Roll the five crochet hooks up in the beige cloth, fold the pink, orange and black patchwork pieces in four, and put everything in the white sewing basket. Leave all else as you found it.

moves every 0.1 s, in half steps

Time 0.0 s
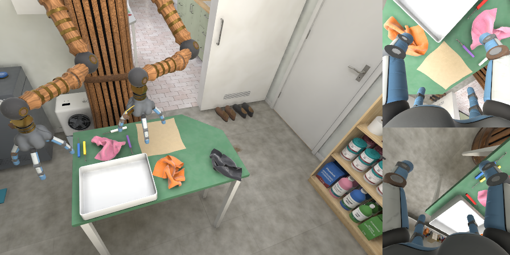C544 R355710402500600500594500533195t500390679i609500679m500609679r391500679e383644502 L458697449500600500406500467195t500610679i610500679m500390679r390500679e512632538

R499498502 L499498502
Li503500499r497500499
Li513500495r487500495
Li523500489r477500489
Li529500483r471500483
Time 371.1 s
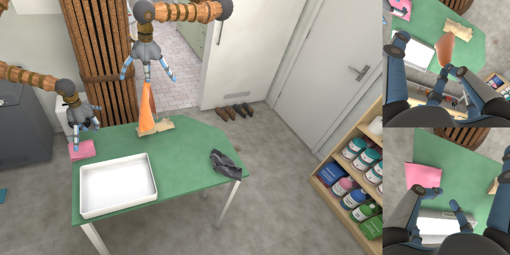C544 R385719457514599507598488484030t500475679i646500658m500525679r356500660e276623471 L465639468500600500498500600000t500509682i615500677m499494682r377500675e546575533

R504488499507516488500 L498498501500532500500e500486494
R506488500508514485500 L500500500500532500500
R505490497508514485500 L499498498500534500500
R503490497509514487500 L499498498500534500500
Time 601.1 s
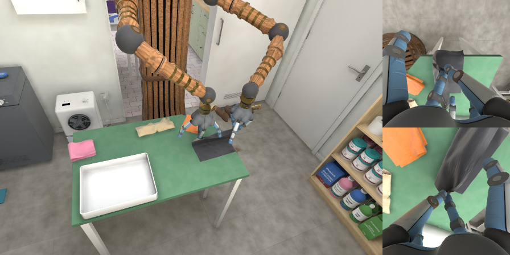C544 R535722460499600501508501400000t500489684i616500677m502503680r385500677e449593465 L592722478500600501590501457000t500506682i615500677m498492683r385500677e636608562

R510524466e519528507 L510522475
R510526468e521534509 L508524475
R508524469e521534509 L508526477
R507526471e522534511 L508524477
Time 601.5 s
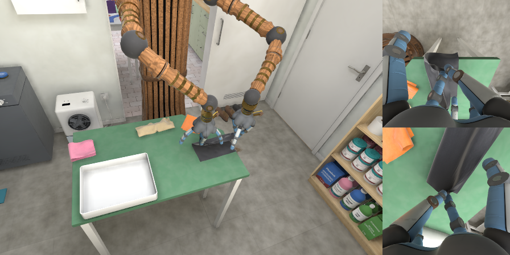C544 R538729452499600500508500400000t500489684i616500677m502503680r385500677e452598467 L595729472500600501590501457000t500506682i615500677m498492683r385500677e633611558

R507528473 L505526480
R506528478 L505526482
R505528480 L506528484
R503526481 L504526484
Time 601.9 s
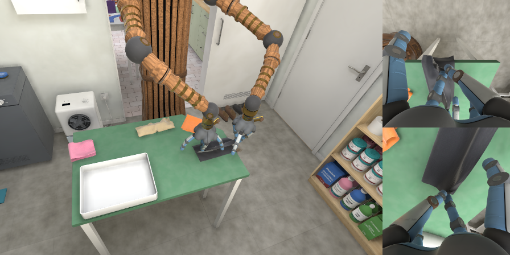C544 R540735447499600500508500400000t500489684i616500677m502503680r385500677e456605469 L596734468500600501590501457000t500506682i615500677m498492683r385500677e629616555

R504526482 L503526487
R503526487 L503524489
R501522489 L502524491e481514482
R500520492 L500522494
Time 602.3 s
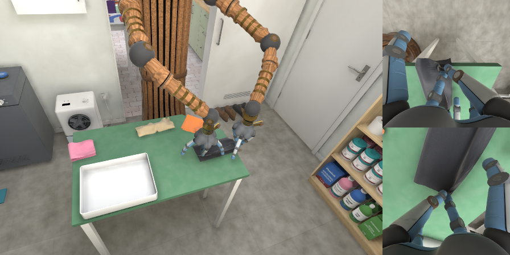C544 R541740443499600500508500400000t500489684i616500677m502503680r385500677e459611472 L597741465500600501590501457000t500506682i615500677m498492683r385500677e626619552

R500522494e525524514 L500520492
R500520494 L500520494
R500518494 L500518494
R498516494 L501516496
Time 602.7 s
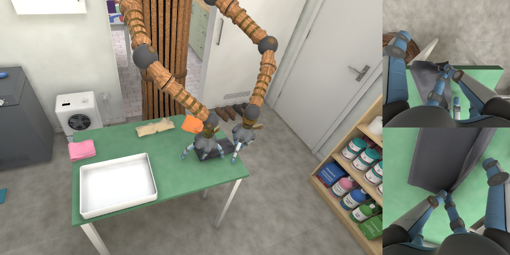C544 R542746442500600500508500400000t500489684i616500677m502503680r385500677e462615474 L598746463500600501590501457000t500506682i615500677m498492683r385500677e623622550

R499510496 L499510496
R499504498 L499504498
hold
hold
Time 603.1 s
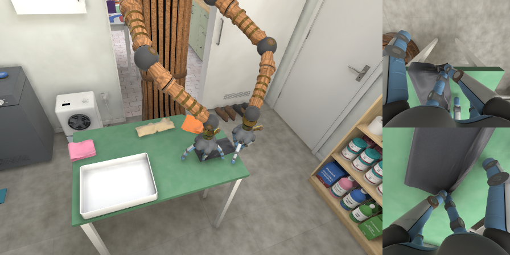C544 R542747441500600500508500400000t500489684i616500677m502503680r385500677e463616475 L598747462500600501590501457000t500506682i615500677m498492683r385500677e622623550

R497498503
hold
Rm498475485r499500500 L496498501m502530482r499500500
Rt500518489i508500496m498484490r492500496 Lt500487492i508500496m502521487r492500496
Rt500502495i520500489m498506500r483500491 Lt500503497i517500491m502502495r483500491
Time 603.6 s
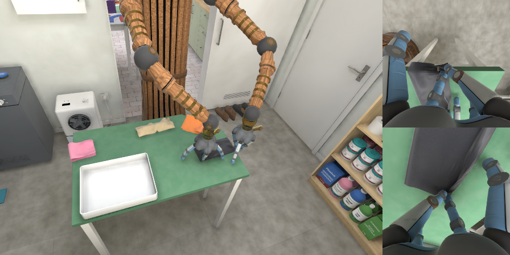C544 R542747441500600500508500400000t500489684i617500676m502503680r383500676e463616475 L598747462500600501590500457000t500506682i616500677m498492683r383500676e622624550

Rt500494495i522500487m498514500r478500487 Lt500508496i522500487m502486499r474500484
Rt500488497i520500487m498520498r478500486 Lt500514497i519500487m503486496r480500487
Rt500489496i514500489m498521496r485500489 Lt500517498i515500489m503485496r485500488
Rt500494499m500512499r491500492 Lt500510501i510500492m501493498r493500494
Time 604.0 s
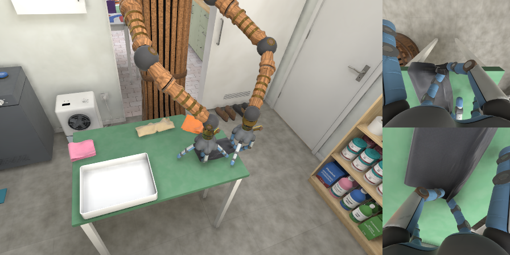C544 R542747441500600500508500400019t500479679i643500661m500518678r358500661e463616475 L598747462500600501590500457018t500518678i640500663m500480678r359500661e622624550

Rt500500499m500504501r496500496 Lt500503501i506500495m500498500
Rt500502501i504500497m500499502 Lt500498501m500501501
Rm500497501
Ri503500497m500498500 Li502500498
